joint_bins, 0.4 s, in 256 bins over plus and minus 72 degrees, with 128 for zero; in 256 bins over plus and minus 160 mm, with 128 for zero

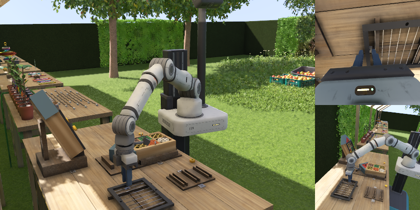R joints 46 62 60 0 59 -146, 551 -506 35, -1 0 -100, 98 18 0, 26. Torso joints 496. Base. Camera 1555 -735 594, -91 33 -25, 34 94 -2

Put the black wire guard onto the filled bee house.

128 129 128 128 128 128 0 128 128 128 128
